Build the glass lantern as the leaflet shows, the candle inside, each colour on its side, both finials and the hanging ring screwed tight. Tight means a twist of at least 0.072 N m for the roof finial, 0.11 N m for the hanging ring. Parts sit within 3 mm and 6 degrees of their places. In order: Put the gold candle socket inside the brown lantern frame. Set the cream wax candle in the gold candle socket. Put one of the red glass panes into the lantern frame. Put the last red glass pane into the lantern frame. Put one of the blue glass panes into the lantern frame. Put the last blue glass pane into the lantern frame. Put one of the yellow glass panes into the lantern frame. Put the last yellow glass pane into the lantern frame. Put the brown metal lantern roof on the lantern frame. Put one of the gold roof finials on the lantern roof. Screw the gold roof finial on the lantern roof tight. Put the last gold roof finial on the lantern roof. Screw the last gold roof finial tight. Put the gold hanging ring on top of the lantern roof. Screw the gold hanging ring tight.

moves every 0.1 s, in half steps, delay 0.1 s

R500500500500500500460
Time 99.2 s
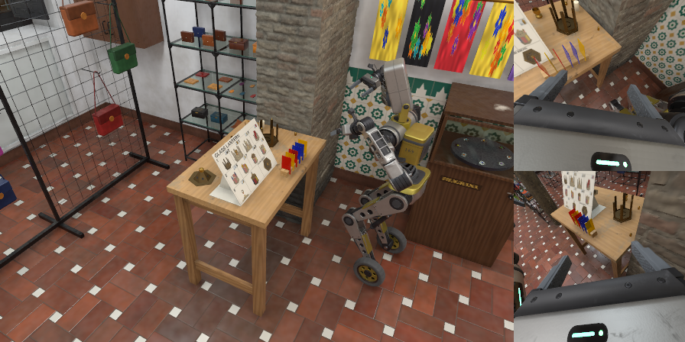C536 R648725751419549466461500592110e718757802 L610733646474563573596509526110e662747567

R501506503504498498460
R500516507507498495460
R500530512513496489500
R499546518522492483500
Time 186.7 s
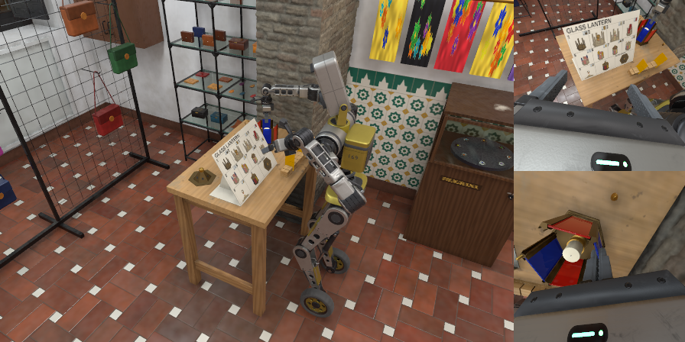C536 R516778758501600500497500600002e586720740 L523705568459563566588509547110e591719502

hold
hold
hold
R500500500500500500516
hold
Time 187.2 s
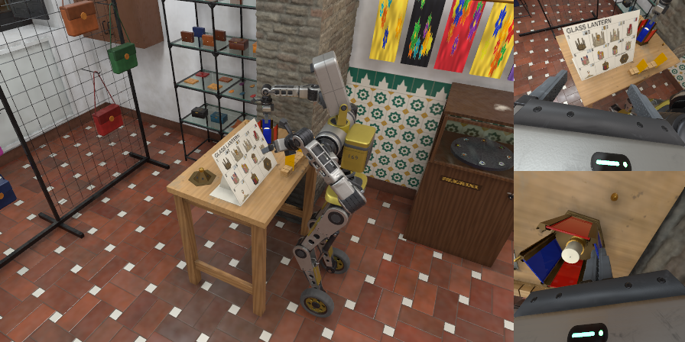C536 R516779758501600500497500600007e586721740 L523705568459563566588509547110e591719502

hold
hold
hold
hold
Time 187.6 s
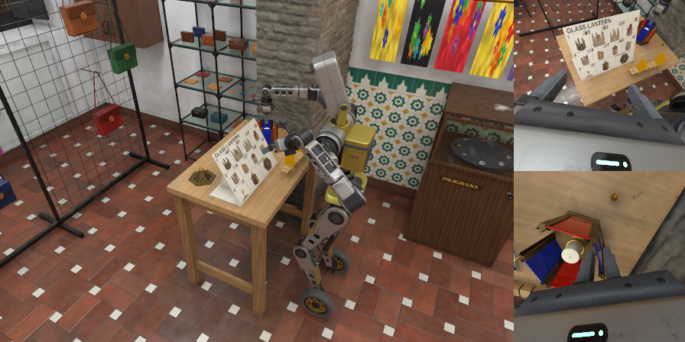C536 R516779758501600500497500600018e586721740 L523705568459563566588509547110e591719502

R501488498
R501474498
R500458500
R499446502500502500506
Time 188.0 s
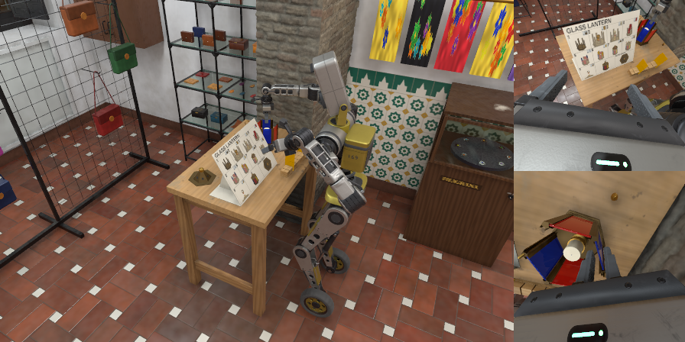C536 R516775757501600500497500600018e586719740 L523705568459563566588509547110e591719502

R500448500
R501456498500504500500
R508468491500506500500
R518478481500510500500
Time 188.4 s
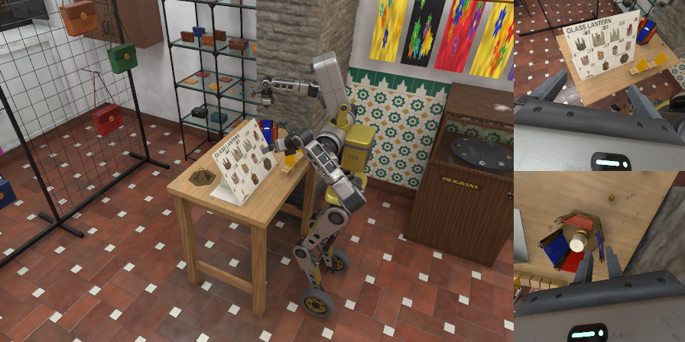C536 R517764757500600500500500600024e587714741 L523705568459563566588509547110e591719502

R533486463500514500500
R547492446500516500500
R559498435500518500500e566494522
R564502426498520499500
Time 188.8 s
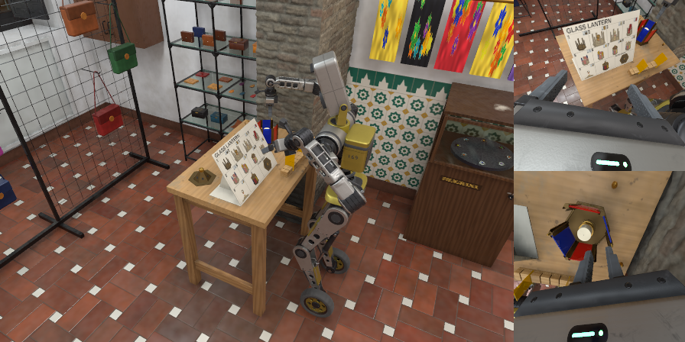C536 R525762748500600501511499599024e599713745 L523705568459563566588509547110e591719502

R568504422498520499500
R568504422498520499500
R568504422498520499500
R568504422498520499500
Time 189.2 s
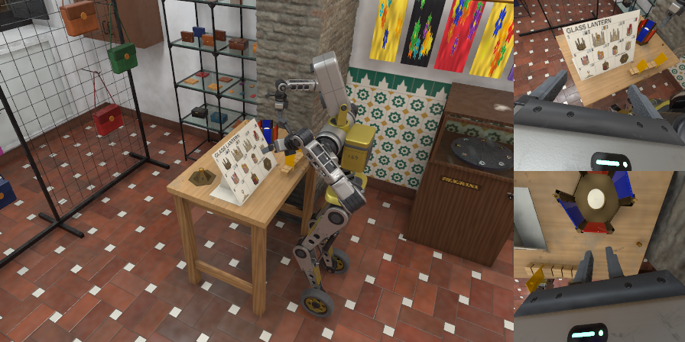C536 R540762731500600501526500597024e611714748 L523705568459563566588509547110e591719502

R568504422498520499500
R568502422498520499500
R568502422498520499500
R566504422498520499500e523492500
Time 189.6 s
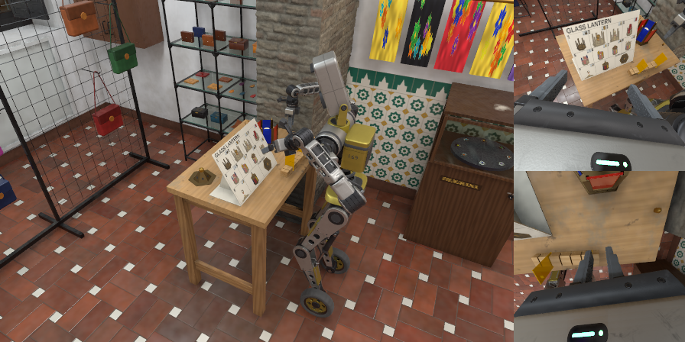C536 R555763714500600500540500592024e619715748 L523705568459563566588509547110e591719502

R559506430498518499500
R550508441498516499500
R534514462498510499500
R517520482498504499500
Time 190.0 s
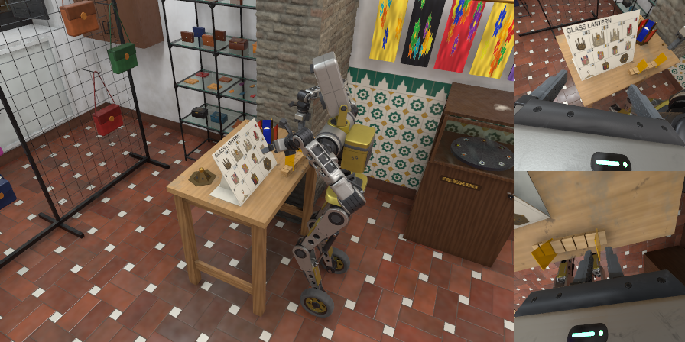C536 R568764700499600500552500586024e622714748 L523705568459563566588509547110e590719502

R504518493
R499514497
R500508500
hold
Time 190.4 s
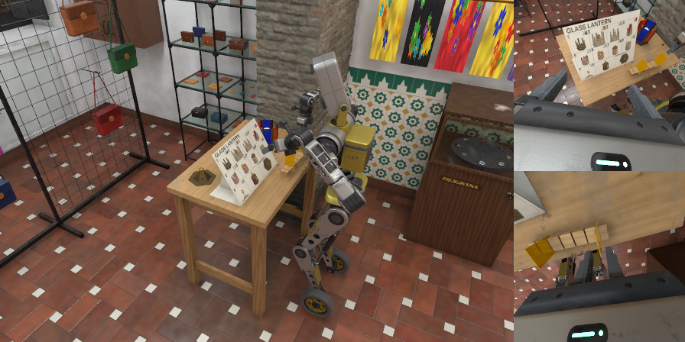C536 R569768699500600500553500585024e622715748 L523705568459563566588509547110e590719502

R500500500
hold
hold
R500508500
R500518500
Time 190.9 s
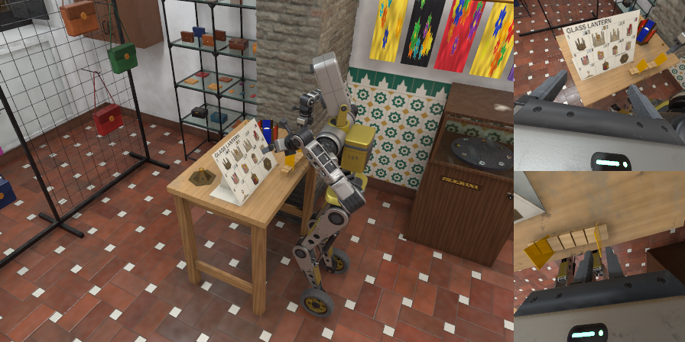C536 R569769699500600500552500585024e622716748 L523705568459563566588509547110e590719502

R498530499
R498540499
R498542499
R498536499
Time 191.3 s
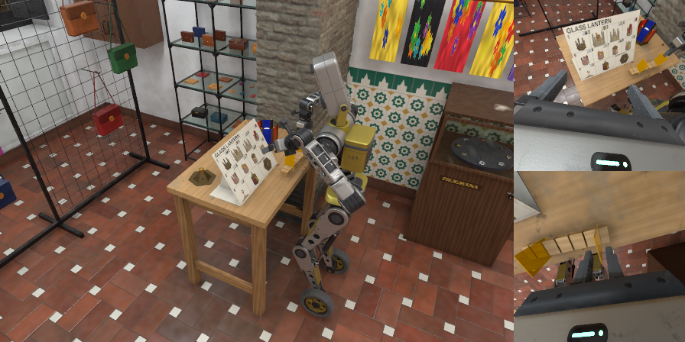C536 R569777699500600500552500585024e621719749 L523705568459563566588509547110e590719502

R500524500502500501500
R500516500
hold
hold
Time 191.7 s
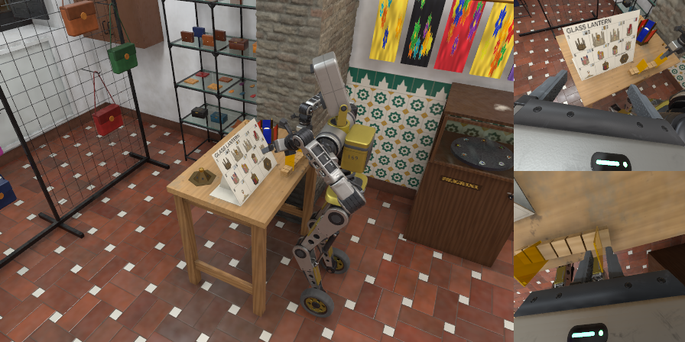C536 R568781699500600500552500585024e620720749 L523705568459563566588509547110e590719502

R500500500500500500476
hold
hold
hold
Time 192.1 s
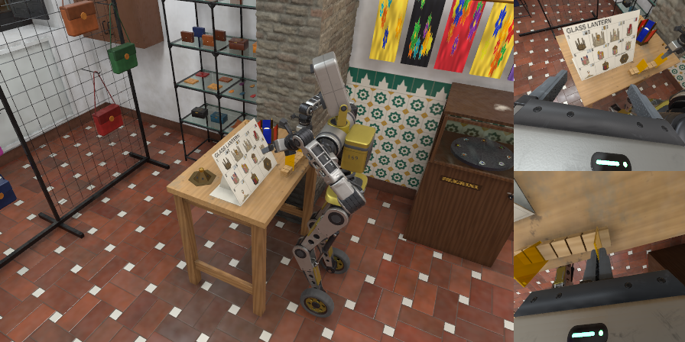C536 R568781699500600500552500585002e620720749 L523705568459563566588509547110e590719502

hold
hold
R500484500
R500462500
R498438499
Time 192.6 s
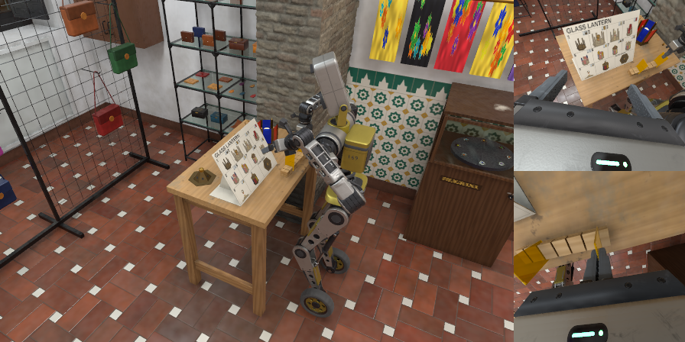C536 R568777699500600500552500585002e621719749 L523705568459563566588509547110e590719502

R498422499
R500428500498502499500
R501442503499504497500e498474499
R495458509501506498500e497476498
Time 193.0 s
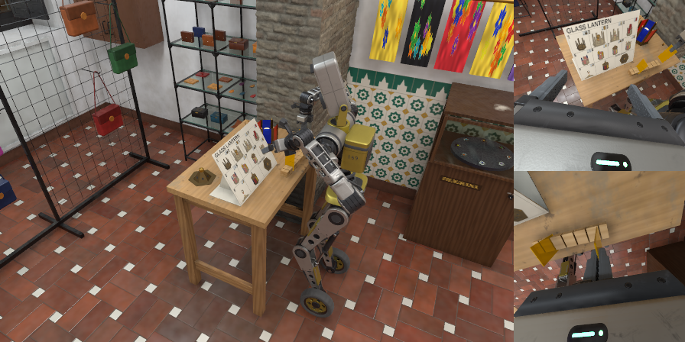C536 R568761699500600500554500584002e620713748 L523705568459563566588509547110e591719502

R486468517500508500500
R473474535500512500500
R460476553500516500500
R451478569502518501500
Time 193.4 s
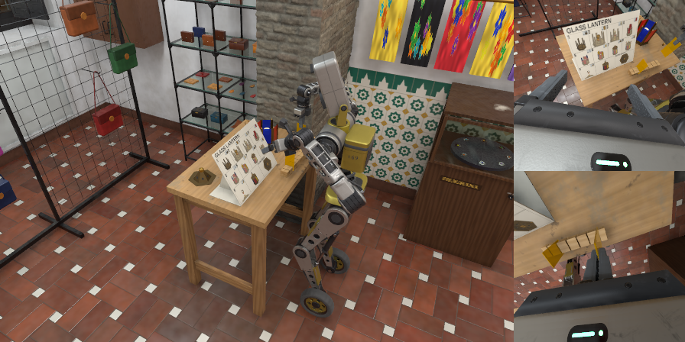C536 R563755706500600500561500579002e620711748 L523705568459563566588509547110e591719502

R444480576502518501500
R442480580502518501500
R440480581502518501500
R440480581500520500500
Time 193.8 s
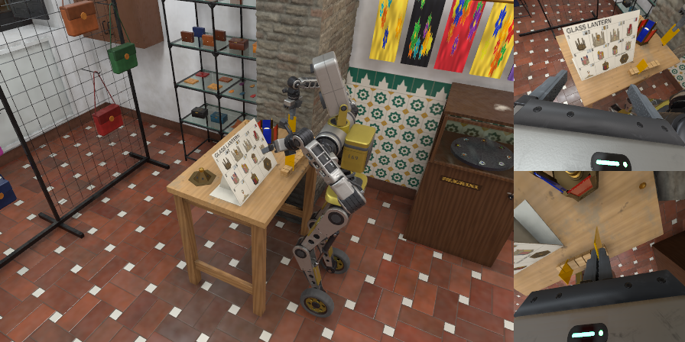C536 R551751721500600500570500571002e617711748 L523705568459563566588509547110e591719502

R440480581502520501500
R441480582502518501500e457486494
R441480582502518501500e452482491
R446486573502518501500
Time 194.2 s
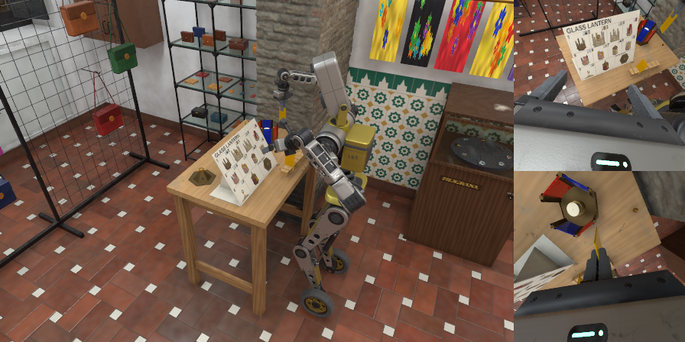C536 R537746741501600499581500559002e606708746 L523705568459563566588509547110e591719502

R456492560502514501500
R471502539502508501500
R484512520502504501500
R493516508502502501500
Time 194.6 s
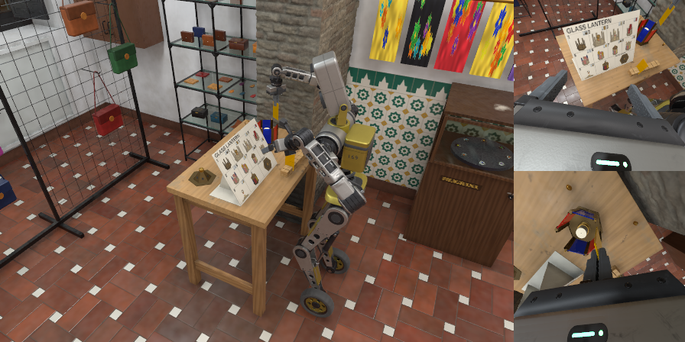C536 R530745750500600500585500553002e600707745 L523705568459563566588509547110e591719502

R499516502
hold
hold
hold
